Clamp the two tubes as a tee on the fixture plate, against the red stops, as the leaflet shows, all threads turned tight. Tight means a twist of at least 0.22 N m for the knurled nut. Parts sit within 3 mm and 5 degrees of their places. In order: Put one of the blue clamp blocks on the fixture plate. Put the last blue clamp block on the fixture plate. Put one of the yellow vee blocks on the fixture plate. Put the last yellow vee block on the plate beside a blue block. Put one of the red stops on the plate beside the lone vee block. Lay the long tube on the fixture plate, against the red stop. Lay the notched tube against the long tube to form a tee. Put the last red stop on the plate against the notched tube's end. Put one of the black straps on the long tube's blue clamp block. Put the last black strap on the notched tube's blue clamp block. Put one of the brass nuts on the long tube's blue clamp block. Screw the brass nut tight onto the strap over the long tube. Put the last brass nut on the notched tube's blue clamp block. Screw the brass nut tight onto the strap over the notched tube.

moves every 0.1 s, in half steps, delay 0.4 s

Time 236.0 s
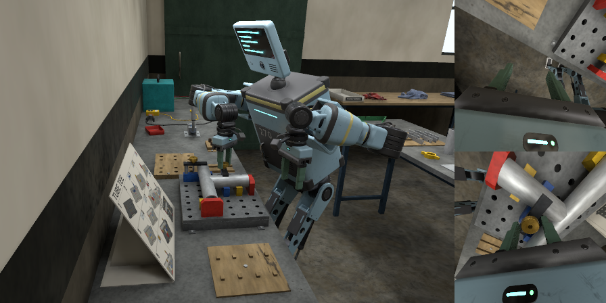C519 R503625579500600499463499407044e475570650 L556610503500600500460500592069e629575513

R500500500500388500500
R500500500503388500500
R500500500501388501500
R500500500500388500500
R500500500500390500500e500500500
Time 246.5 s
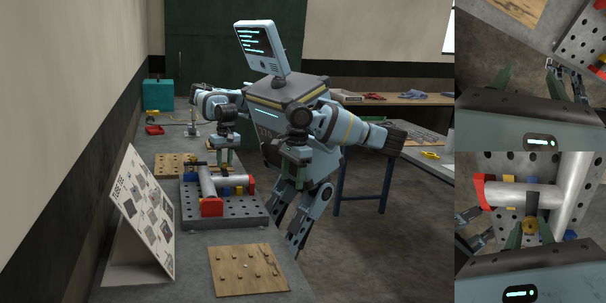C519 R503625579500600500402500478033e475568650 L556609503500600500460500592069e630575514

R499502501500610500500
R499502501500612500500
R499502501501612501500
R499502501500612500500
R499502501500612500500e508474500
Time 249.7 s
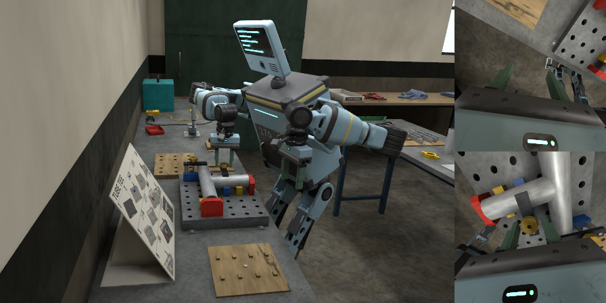C519 R503626579500600500403500475044e475568650 L556609503500600500460500592069e630575514

R500500500500388500500
R500500500501388501500
R500500500501388501500
R501500499500386500500
R500500500500388500500
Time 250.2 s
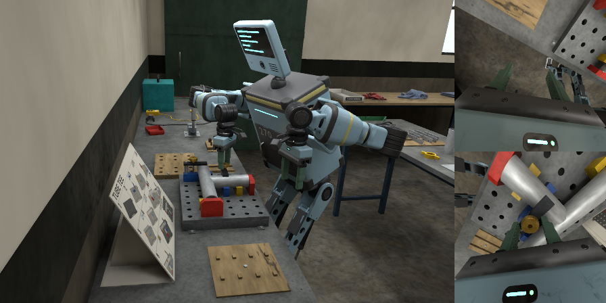C519 R503626579500600499472499404044e474572650 L556609503500600500460500592069e630575514

R500500500500388500500e500500500
R500500500501388501500
R500500500501388501500
R500500500501388499500
R500500500501396499500
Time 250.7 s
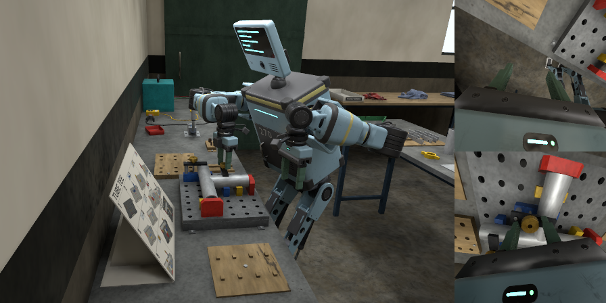C519 R503626579499600499561500420044e474574650 L556609503500600500460500592069e630575514

R500502500500434500500
hold
R500500500500496500500
hold
hold
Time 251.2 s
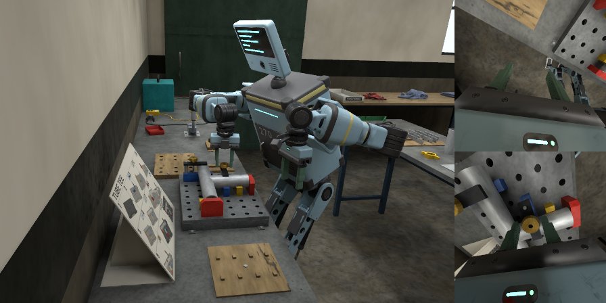C519 R503626579500600500599500516044e474575650 L556609503500600500460500592069e630575514

R500500500500546500484
R500500500499592501500
R500500500499612501500
R500500500500612500500
R500500500500612500500
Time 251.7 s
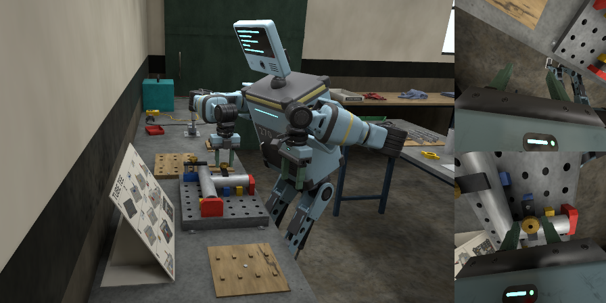C519 R503626579500600500598500517044e474575650 L556609503500600500460500592069e630575514

R500500500500614500492e501488501
R500500500499614499500
R500500500499612499500
R499500499500610500500
R499500499499610501500
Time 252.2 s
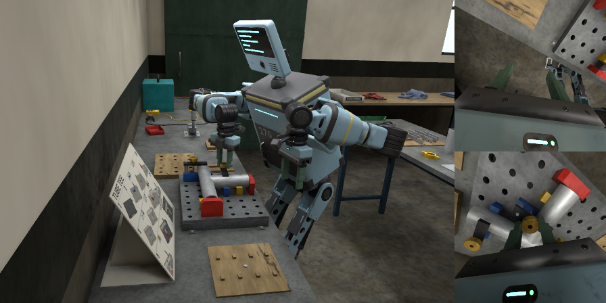C519 R503626579499600500574500433033e474574650 L556609503500600500460500592069e630575514

R500500500499612501500
R499500499499612501500
R499500499497612500500e500484503
R499500499499612501500
R497500500499612501500
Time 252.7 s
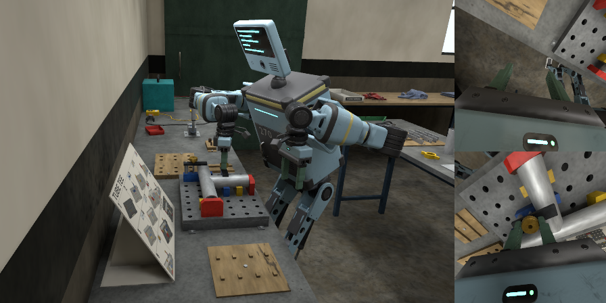C519 R503626579499600500470500405033e475572650 L556609503500600500460500592069e630575514

R497500500499612501500
R497500500499612501500
R497500500499614501500
R497500500499614501500
R499500501500612503500
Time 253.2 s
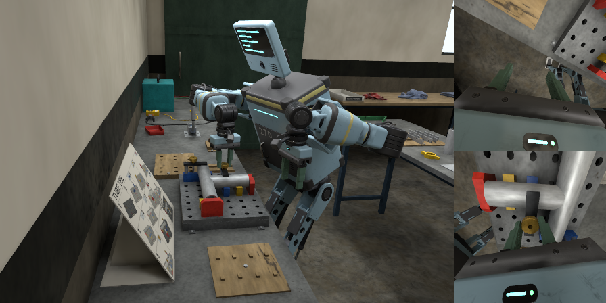C519 R503626579500600500403500477033e475568650 L556609503500600500460500592069e630575514

R499500501500612503500e507478498
R497500500501612501500
R497500500500612500500
R499500501501612501500
R500500500501614501500
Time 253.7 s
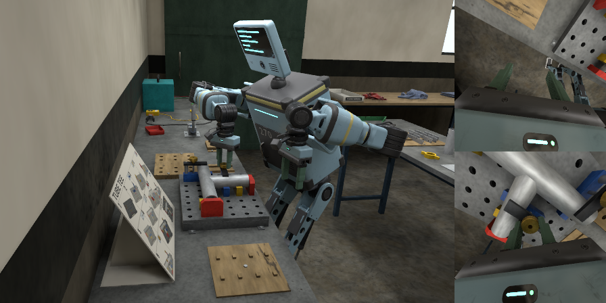C519 R503626579500600499431500572033e476565650 L556609503500600500460500592069e630575514

R499500501500612500500
R499500501499612501500
R499500501499606501500e511472500
R497500500500568500500
R497500500
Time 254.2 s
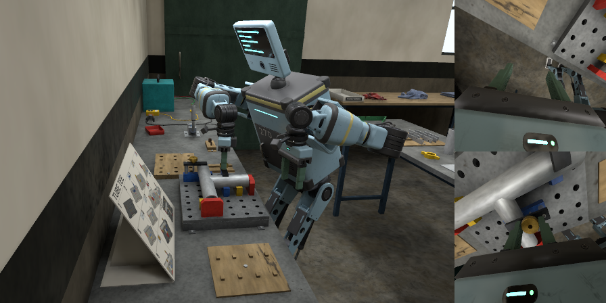C519 R503626579500600500517500599033e477561650 L556609503500600500460500592069e629575514

hold
hold
hold
hold
R499500501500492503512
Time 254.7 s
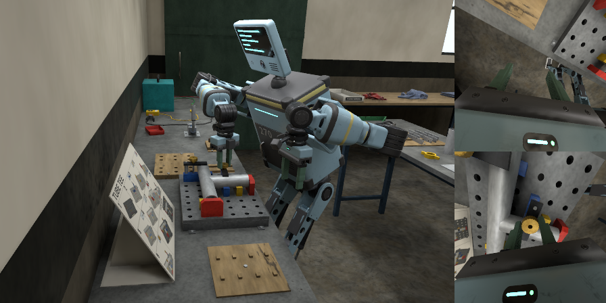C519 R503626579500600500577500563033e479557650 L556609503500600500460500592069e630575514

R499500501500454503500
R500500500500412500500
R501500499500392500500
R500502500500388500500
R500500500500388500500
R500500500500390500500
R501500499501388501500
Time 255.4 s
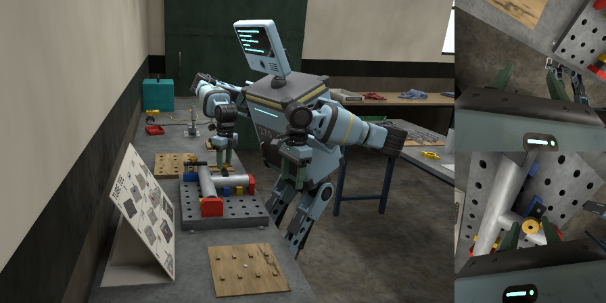C519 R503626579500600500552501585045e478559650 L556609503500600500460500592069e630575514

R501502499501386501500
R501500499500388500500
R500500500500390500500
R499500501500390500500
R500500500500386500500
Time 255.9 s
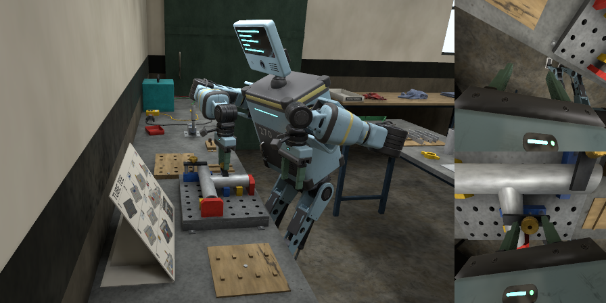C519 R503626579499600500445500583045e476565650 L556609503500600500460500592069e630575514

R500500500501386499500
R500500500501388501500
R500500500500388500500
R503500500500388500500e499502501
R500500500500388500500
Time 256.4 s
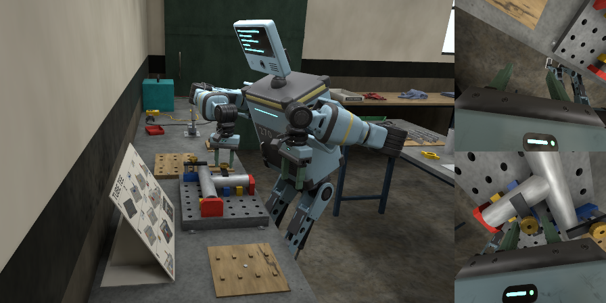C519 R503626579500600499400500505045e475568650 L556609503500600500460500592069e630575514

R500500500501388501500
R500500500501390501500
R500500500500388500500
R500500500501388499500
R500500500501388499500
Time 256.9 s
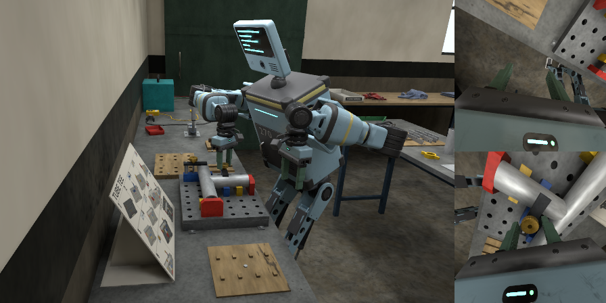C519 R503626579500600499454499411045e475571650 L556609503500600500460500592069e630575514

R500500500500388500500
R500500500500390500500
R500500500501390501500
R500500500501388501500
R500500500500388500500
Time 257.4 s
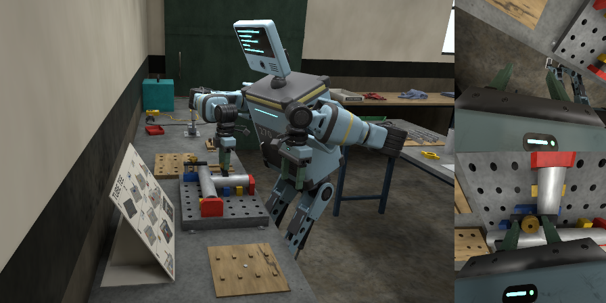C519 R503626579500600500553500415045e474574650 L556609503500600500460500592069e630575514

R500500500500394500500
R500500500500434500500
R501500499500476500500
hold
hold
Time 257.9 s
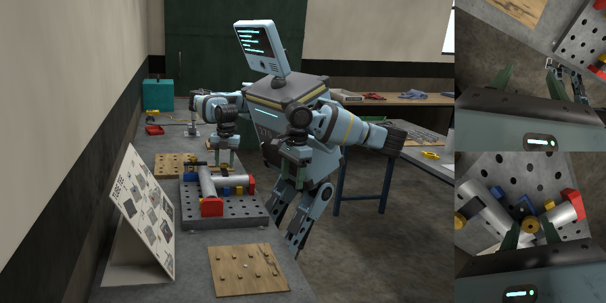C519 R503626579500600500600500501045e474576650 L556609503500600500460500592069e630575514

R500500500500546500483
R500500500500592500500e500488503
R500500500500610500500
R500500500500612500500
R500500500500612500500
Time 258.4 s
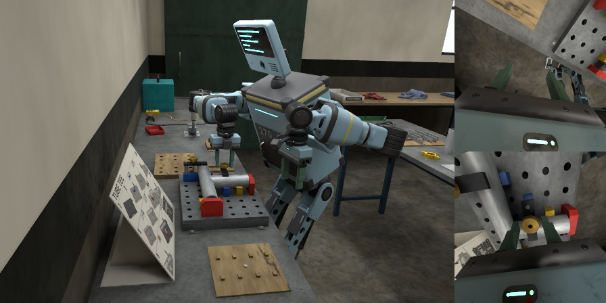C519 R503626579499600500599501517045e474576650 L556609503500600500460500592069e630575514

R500500500500614500493
R500500500499612501504
R500500500499612501500
R500500500497610500500
R500500500497612500500
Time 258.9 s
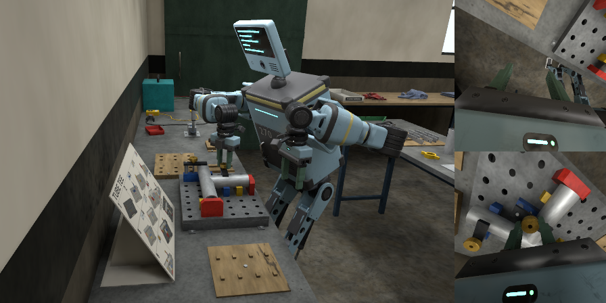C519 R503626579500600500567500425033e475574650 L556609503500600500460500592069e630575514

R500500500499614501500e501486501
R499500499499614501500
R499500499499612501500
R499500499499612501500
R499500499499612501500
